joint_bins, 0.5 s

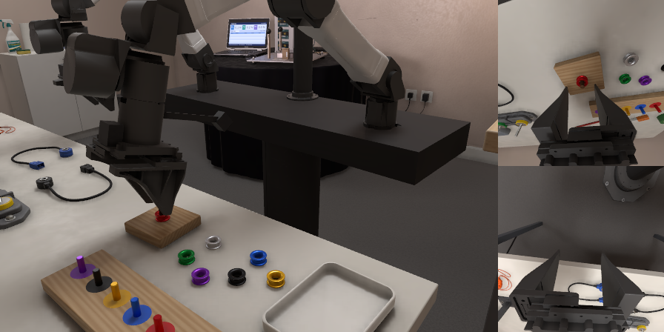R joints 2 27 93 60 94 -3, 399 -303 81, 0 -7 -100, -9 99 -7, 75. L joints 7 54 54 56 91 6, 565 234 46, 27 -2 -96, 3 100 -1, 48. Camera 813 703 308, -62 -68 -38, -73 69 -4

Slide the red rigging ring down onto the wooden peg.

128 128 128 128 128 128 255 128 90 145 149 129 128 171
